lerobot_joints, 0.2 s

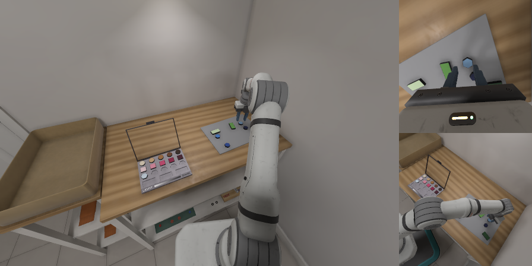R joints 17 46 69 1 66 -17, 697 -190 852, 0 1 -100, -1 -100 -1, 36. Torso joints 372. Base. Camera 6 142 1408, 72 -7 -69, -9 -100 0
{"j1.pos": 16.9, "j2.pos": 45.7, "j3.pos": 68.8, "j4.pos": 0.8, "j5.pos": 65.7, "j6.pos": -16.6, "grip.pos": 33, "t1.pos": 371.7, "forward.pos": 0.0, "left.pos": 0.0, "turn_left.pos": 0.0}

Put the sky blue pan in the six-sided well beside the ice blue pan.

{"j1.pos": 17.3, "j2.pos": 46.9, "j3.pos": 68.2, "j4.pos": 0.7, "j5.pos": 64.8, "j6.pos": -16.9, "grip.pos": 33, "t1.pos": 371.8, "forward.pos": 0.0, "left.pos": 0.0, "turn_left.pos": 0.0}
